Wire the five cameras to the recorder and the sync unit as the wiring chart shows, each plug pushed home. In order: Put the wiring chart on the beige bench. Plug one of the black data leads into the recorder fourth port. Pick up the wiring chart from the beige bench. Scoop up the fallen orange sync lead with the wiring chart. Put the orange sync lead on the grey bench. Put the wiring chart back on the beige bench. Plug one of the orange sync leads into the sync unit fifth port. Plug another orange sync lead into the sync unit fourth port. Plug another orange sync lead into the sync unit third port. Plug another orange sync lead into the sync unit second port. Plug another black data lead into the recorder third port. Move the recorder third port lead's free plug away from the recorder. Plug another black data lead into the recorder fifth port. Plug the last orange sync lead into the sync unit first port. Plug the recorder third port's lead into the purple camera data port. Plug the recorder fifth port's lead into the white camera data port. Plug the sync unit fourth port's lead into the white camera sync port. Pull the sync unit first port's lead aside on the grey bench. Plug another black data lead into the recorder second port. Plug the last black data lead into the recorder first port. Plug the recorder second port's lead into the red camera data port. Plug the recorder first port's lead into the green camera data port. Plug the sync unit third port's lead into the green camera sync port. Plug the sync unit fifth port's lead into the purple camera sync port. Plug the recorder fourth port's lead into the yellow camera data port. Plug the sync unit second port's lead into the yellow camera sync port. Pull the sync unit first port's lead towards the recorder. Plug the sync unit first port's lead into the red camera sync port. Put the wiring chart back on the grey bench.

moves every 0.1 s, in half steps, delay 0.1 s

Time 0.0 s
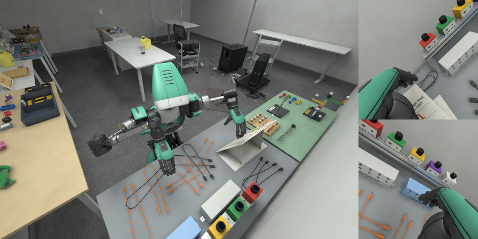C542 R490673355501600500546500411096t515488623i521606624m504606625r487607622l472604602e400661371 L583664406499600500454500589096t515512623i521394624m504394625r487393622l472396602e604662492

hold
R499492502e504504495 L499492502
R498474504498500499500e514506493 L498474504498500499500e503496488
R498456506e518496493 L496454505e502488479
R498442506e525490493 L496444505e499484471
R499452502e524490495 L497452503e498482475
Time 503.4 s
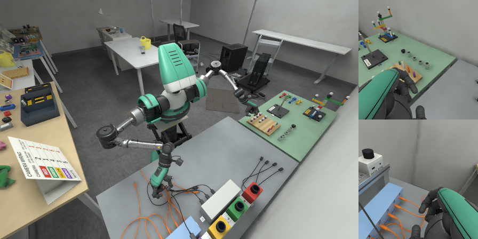C542 R487689322530589465424500435013t517527606i517567608m506543574r490540566l479540559e411653378 L647691467511587451402500479014t517473607i517432608m506457574r490460566l479461559e583637562

B499502500
B497508500
B494518500
B491528500
B488536501
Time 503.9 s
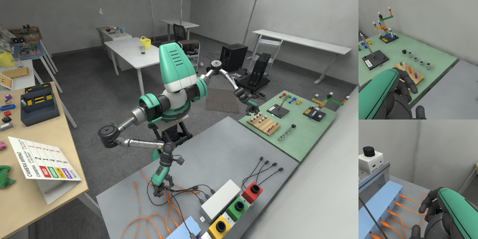C542 R489689325530589466424500435013t517527606i517567608m506543574r490540566l479540559e413653381 L649690470511587452402501479014t517473607i517432608m506457574r490460566l479461559e584637565

B485542501
B484547501
R499500502 B483549500
B483549500
B484546500
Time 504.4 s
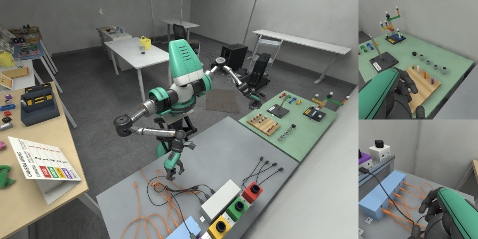C542 R503689345529589465424500435013t517527606i517567608m506543574r490540566l479540559e426653399 L662691490511587451402500479014t517473607i517432608m506457574r490460566l479461559e597637584

B486541501
B488534501
B491526500
B495517500
hold
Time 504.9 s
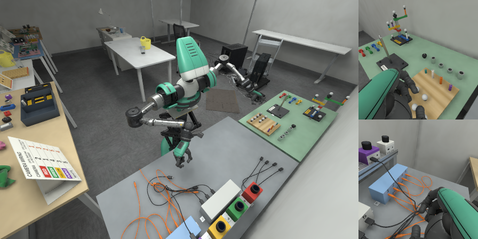C542 R514688361529589465424500435013t517527606i517567608m506543574r490540566l479540559e437653416 L673691506511587451402500479014t517473607i517432608m506457574r490460566l479461559e608637601

hold
hold
hold
hold
hold
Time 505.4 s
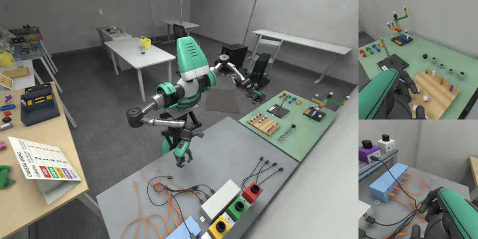C542 R514689361530589465424500435013t517527606i517567608m506543574r490540566l479540559e438653418 L673690507511587451402500479014t517473607i517432608m506457574r490460566l479461559e609637602

hold
hold
R512528501498498499500t500501500i500499500
R524558505497498498500t500505500i500495500
R528588506497498498500
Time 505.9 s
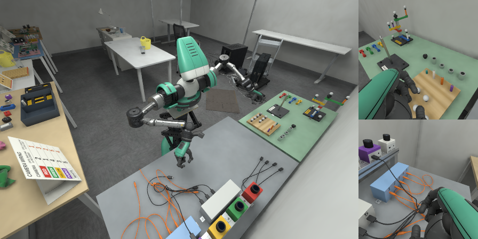C542 R516692361530589465424500434012t517528606i517567608m506543574r490540566l479540559e439653417 L673690507511587451402500479014t517473607i517432608m506457574r490460566l479461559e609637602

R525600504497498498500i500495500
R522608504497498498500i500495500
R519610505498498496500t500501500i500495500e521524489
R515604504t500502500e524520488
R512592504498498499500t500503500i500498500
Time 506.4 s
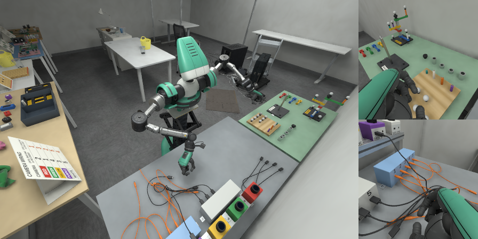C542 R522718362533587464425500433003t517533607i518559608m506543574r490540566l479540559e444659414 L673691507511587451402500479014t517473607i517432608m506457574r490460566l479461559e609637602

R509576504498498499500t500502500
R506558502t501502498i501496498m500500499r500500499
R502532501t500500499i500500499m500500501r500501500
R502510501t500501499i500498499m500501500
R500500500t500501501i500502501m500500501
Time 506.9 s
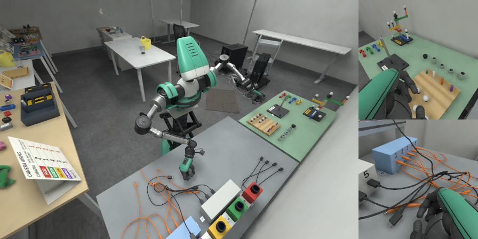C542 R524733363534587463426500433000t518535605i519557607m506543574r490540566l479540559e448664412 L673691507511587451402500479014t517473607i517432608m506457574r490460566l479461559e609637602

Rt500501501i500501501
hold
R502504497
R507512488500502500500
R512520481500504500500
R514524478500504500500
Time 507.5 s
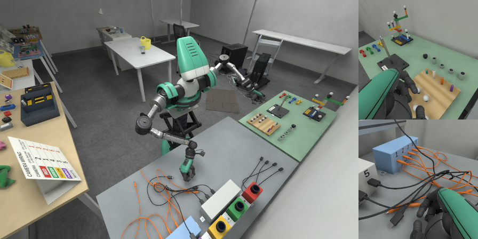C542 R525734361533587463425500433000t518536606i519558608m506543575r490541566l479540559e450664412 L673691507511587451402500479014t517473607i517432608m506457574r490460566l479461559e609637602

R517524478500504500500
R517522475
R519514472e533502490
R520508470
R522502474
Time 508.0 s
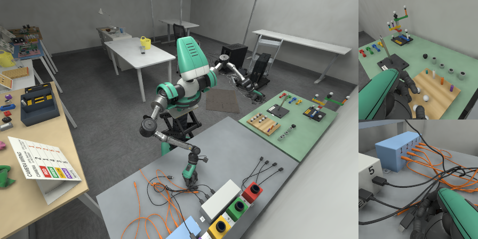C542 R529740355532587462424500435000t518536606i519558608m506543575r490541566l479540559e457667410 L673691507511587451402500479014t517473607i517432608m506457574r490460566l479461559e609637602

R517504478
R512502484
hold
hold
hold
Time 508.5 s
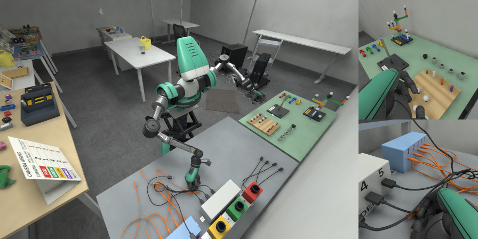C542 R532740350533587462424500435000t518536606i519558608m506543575r490541566l479540559e462667408 L673691507511587451402500479014t517473607i517432608m506457574r490460566l479461559e609637602

hold
hold
hold
R499498502
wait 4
R500504500
R500506500
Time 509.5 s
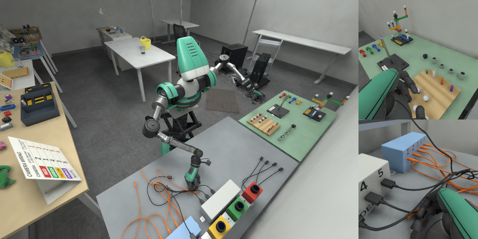C542 R532740351533587462424500435000t518536606i519558608m506543575r490541566l479540559e461667408 L673691507511587451402500479014t517473607i517432608m506457574r490460566l479461559e609637602

R500508500
R500508500
R500508500
R500508500
R500510500
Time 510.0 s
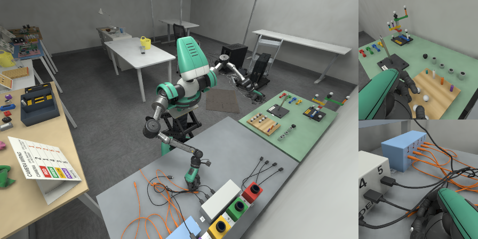C542 R532742350533587462424500435000t518536606i519558608m506543575r490541566l479540559e462668408 L673691507511587451402500479014t517473607i517432608m506457574r490460566l479461559e609637602

R499510502
R500498500
R500498500
hold
Ri499500500
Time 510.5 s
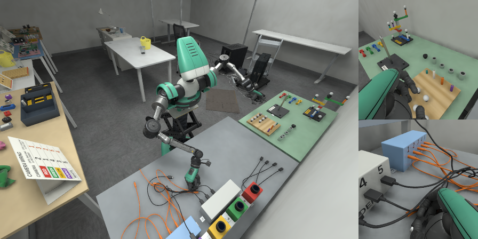C542 R533742351533587462424500435000t518537606i519557608m506543575r490541566l479540559e462668408 L673691507511587451402500479014t517473607i517432608m506457574r490460566l479461559e609637602

hold
hold
R499502502
R495502506500496500500
R493502512500492500500
